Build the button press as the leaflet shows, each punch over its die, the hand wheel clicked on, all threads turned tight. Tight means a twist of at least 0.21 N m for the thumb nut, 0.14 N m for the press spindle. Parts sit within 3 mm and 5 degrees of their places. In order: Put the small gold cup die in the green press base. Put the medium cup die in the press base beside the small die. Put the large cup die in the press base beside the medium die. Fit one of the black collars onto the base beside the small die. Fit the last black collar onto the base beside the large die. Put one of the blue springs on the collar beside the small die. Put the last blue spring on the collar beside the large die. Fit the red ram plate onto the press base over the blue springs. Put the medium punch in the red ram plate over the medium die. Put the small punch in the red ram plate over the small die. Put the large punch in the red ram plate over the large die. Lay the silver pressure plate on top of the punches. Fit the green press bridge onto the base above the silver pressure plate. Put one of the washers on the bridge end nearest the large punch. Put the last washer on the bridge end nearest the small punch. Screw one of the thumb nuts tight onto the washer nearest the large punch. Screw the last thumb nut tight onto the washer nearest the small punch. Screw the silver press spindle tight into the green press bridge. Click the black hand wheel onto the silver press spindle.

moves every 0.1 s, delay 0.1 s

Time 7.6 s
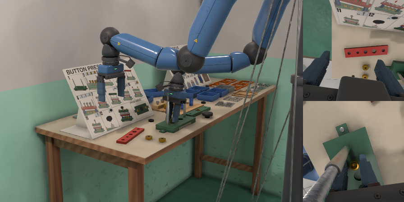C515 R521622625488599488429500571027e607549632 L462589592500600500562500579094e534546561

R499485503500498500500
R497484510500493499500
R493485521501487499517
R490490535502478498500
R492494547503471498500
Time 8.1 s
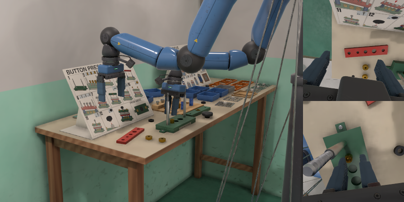C515 R520615630490599487422500562027e605549633 L462589592500600500562500579094e534546561

R499496555502466499500
R507497559501464500500
R514498559500465500500
R519499558499466500500
R521500557499466500500
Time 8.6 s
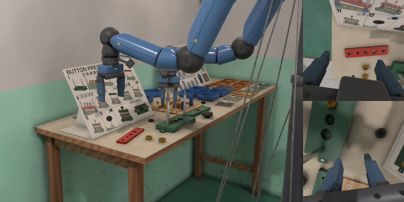C515 R521613660499599486400500504044e597545643 L462589592500600500562500579094e534546561

R520501555499467500500
R517504551499470499500
R516505545500474499500
R513505536500479499500
R510504526500484499500
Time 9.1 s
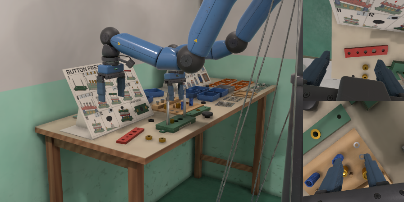C515 R531614689508599485415500448044e593540656 L462589592500600500562500579094e534546561

R506502517500490500500
R504501510500494500500
R501500504
hold
hold
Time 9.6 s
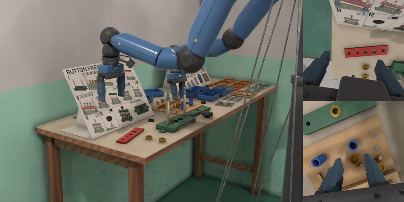C515 R534616698512598486426500433044e590537661 L462589592500600500562500579094e534546561

R500505499
R500511498
R500514499
R500514500
R500511500
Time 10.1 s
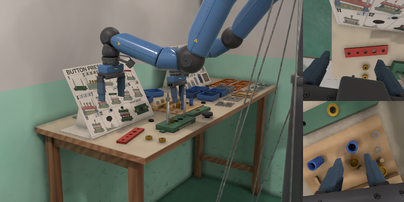C515 R534620698512598487425500433044e589536662 L462589592500600500562500579094e534546561

R500507500501500500468
hold
hold
hold
hold
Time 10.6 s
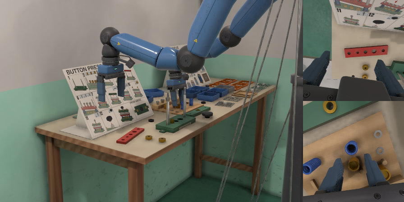C515 R534623698512599487425500433044e588535663 L462589592500600500562500579094e534546561

hold
hold
hold
hold
hold
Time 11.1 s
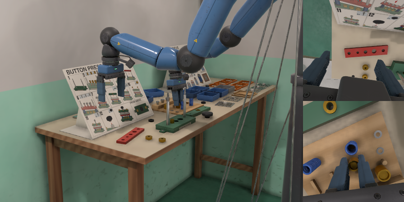C515 R534623698512598487425500433021e588535663 L462589592500600500562500579094e534546561

hold
R500493499500501500500
R499485496500503500500
R495479488500508500500
R492476478500515500500
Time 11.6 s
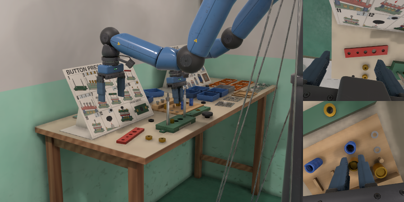C515 R534619697511599487423500436021e589536661 L462589593500600500562500579094e534546561

R488476465500522500500
R484479454499528500500
R482486447499530500500
R481491443499531500500
R481494441499531500500
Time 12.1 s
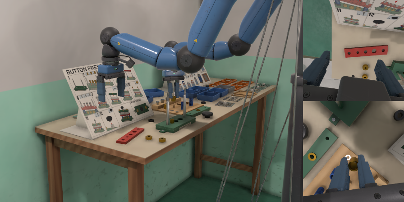C515 R525608673504599484402500479021e595543650 L462589592500600500562500579094e534546561

R482497441500531500500
R485500441500532501500
R490502444499532501500
R500509453499531500500
R510515463500529500500
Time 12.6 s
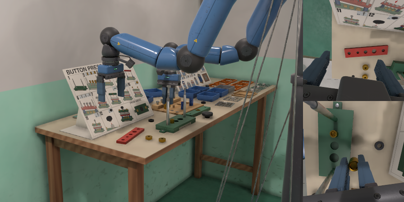C515 R518608642493599484408500539021e600547638 L462589592500600500562500579094e534546561

R515517476500524501500
R517517487499519501500
R514514494499512500500
R508509497500507500500
R503504499
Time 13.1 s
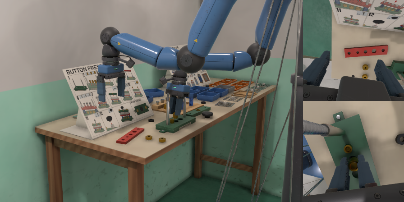C515 R525617632488598487428500569021e611551633 L462589592500600500562500579094e534546561

hold
hold
hold
hold
R501502500
R500504500
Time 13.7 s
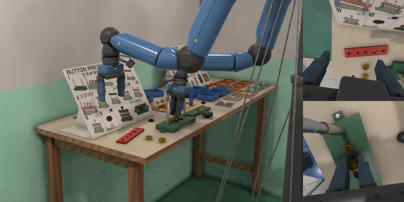C515 R526618632488598488429500570021e612551633 L462589592500600500562500579094e534546561

R500505500
R500505500
R501505500
R500505500
R500505500
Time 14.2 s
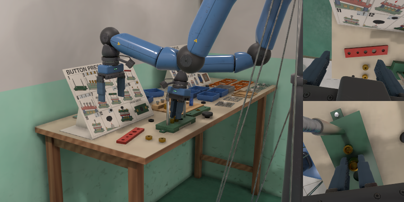C515 R526621632488598488429500570021e612551633 L462589592500600500562500579094e534546561

R500503500
hold
hold
R500500500500501500510
hold
hold
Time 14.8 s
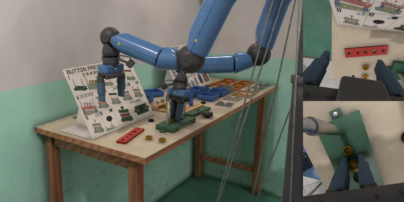C515 R526622632488598488429500571021e612551633 L462589592500600500562500579094e534546561

hold
hold
hold
R500498499
R500492500
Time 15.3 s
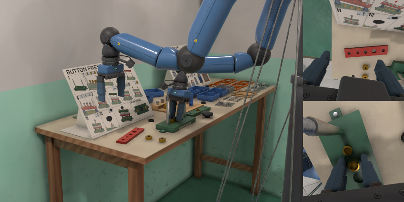C515 R526622632488598488429500571031e612551633 L462589592500600500562500579094e534546561

R499486502500501500500
R495484507501504499500
R490485514502509498505
R485489522502515498500
R482492530501518498500
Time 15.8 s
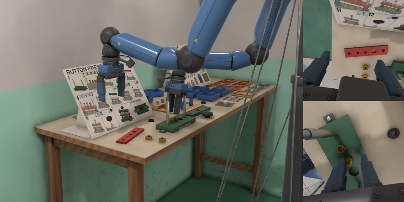C515 R522615636488599491437500578031e610550633 L462589592500600500562500579094e534546561

R482494537500521498500
R485495543500523500500
R491496551500525503500
R497496557499526506500
R501497559499525508500
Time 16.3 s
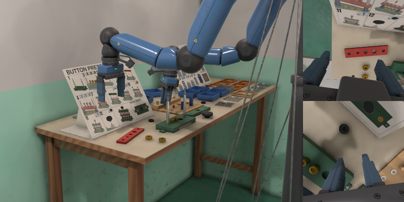C515 R515612657486599495471500596036e601547640 L462589592500600500562500579094e534546561

R502499558500524508500
R503503553501523508500
R502506546501521507500
R502508536502517506500
R501508527502513505500
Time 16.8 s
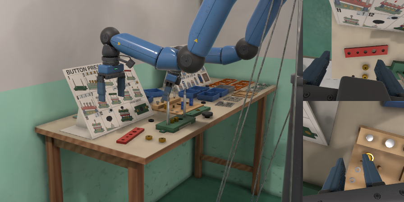C515 R516613690470595505520501598036e603546648 L462589592500600500562500579094e534546561

R501507517501509503500
R501504510501505502500
R501501504501502501500
R500500500
hold
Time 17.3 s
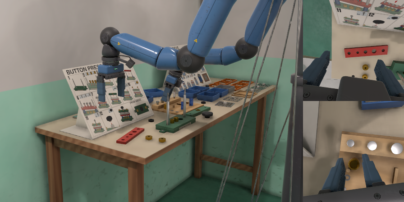C515 R516616697467594511531500595036e603546650 L462589592500600500562500579094e534546561

hold
R500504499
R501509499
R501512499
R500513499
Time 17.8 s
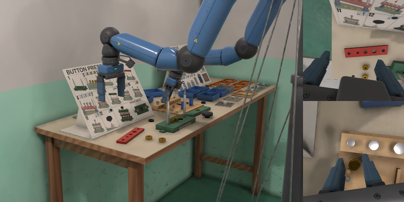C515 R516619696467594511531500595036e603546650 L462589592500600500562500579094e534546561

R500510500
R500506500500500500480
hold
hold
hold
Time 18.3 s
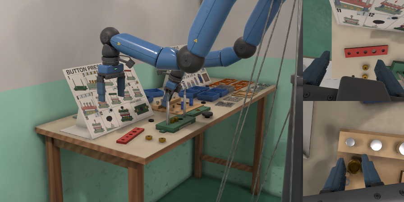C515 R516623696467594511531500595027e601545650 L462589592500600500562500579094e534546561

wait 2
R500499500
R500494499500499500500
R500488498500497500500
R501484493500488500500
R501482488500478500500
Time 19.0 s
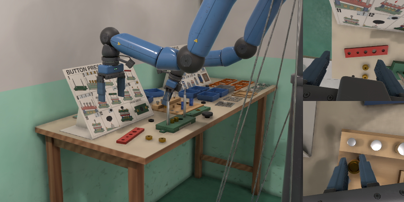C515 R516620696467594510529500596025e602546650 L462589592500600500562500579094e534546561

R501482481500468500500
R502484476500461500500
R503486474500457500500
R504488473499456500500
R504490473499456499500
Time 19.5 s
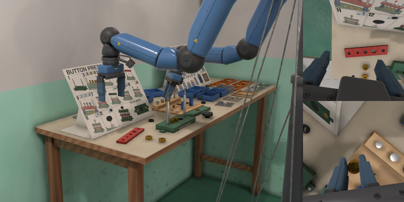C515 R517611685468594489467499594025e604547649 L462589592500600500562500579094e534546561

R505492473500455499500
R505494473500455500500
R506496472499456500500
R506496473499456500500
R506497474500456500500
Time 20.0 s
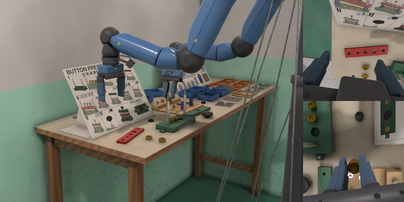C515 R520607670487594468407500537025e598544650 L462589592500600500562500579094e534546561

R506498475500456500500
R507499476500455499500
R507499478500455500500
R507500479500456500500
R508502480500456500500
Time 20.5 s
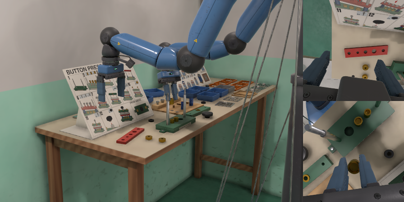C515 R524607656516594470412500453025e589540647 L462589592500600500562500579094e534546561

R508503482500456500500
R508505484500457500500
R508507485500457500500
R509508488500458500500
R509509491500461500500
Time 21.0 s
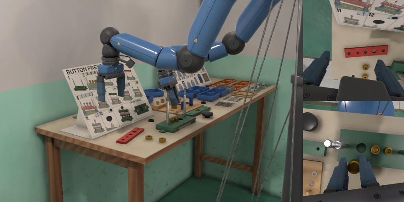C515 R528610646533594492477500403025e586540639 L462589592500600500562500579094e534546561

R508510492500465500500
R508510493500468500500
R507508495500472500500
R506507496500477500500
R504506497500484500500
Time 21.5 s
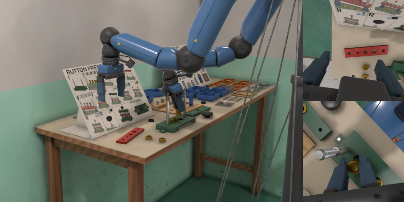C515 R533615642531594515542500409025e593544632 L462589592500600500562500579094e534546561

R502504498500490500500
R501501499500495500500
hold
hold
hold
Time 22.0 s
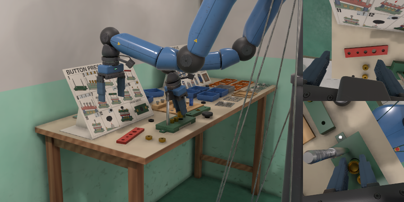C515 R534617641528594520557500418025e596545631 L462589592500600500562500579094e534546561

R500501500
R500503500
R500504500
R500505500
R500505500
R500505500
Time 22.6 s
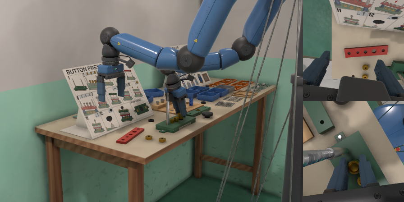C515 R534619641528594520557500418025e595545631 L462589592500600500562500579094e534546561

R500505500
R500504500
hold
hold
R500501500499500500510
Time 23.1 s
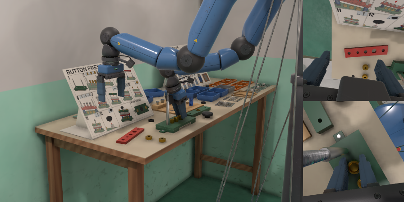C515 R534621641528594520557500418025e594545631 L462589592500600500562500579094e534546561

hold
hold
hold
hold
hold
